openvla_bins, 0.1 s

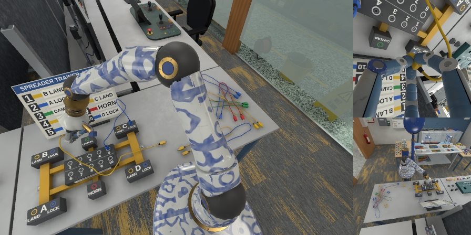R -407 75 631, -45 65 61, -78 4 -62, 6, tips 0 -7 145, 12 5 146, -11 5 146. Base. Camera 1584, 0 -58 -81

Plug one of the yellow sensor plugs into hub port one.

114 136 127 121 123 132 0 128 128 128 128 128 128 128 128 128 128 128 128
